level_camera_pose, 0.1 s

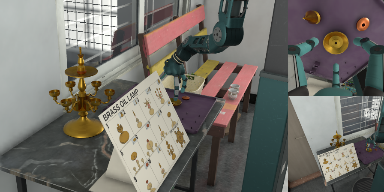R 150 650 1551, 0 100 0, 92 -1 -39, 98, tips 0 -57 152, 49 29 153, -50 29 152. Base. Camera 718, 1 40 92, 100 -3 0
R537663638500600500592499461098t500500500i500500500m500500500 B500500500

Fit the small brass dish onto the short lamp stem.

R537664638500600500592499461098t500501500
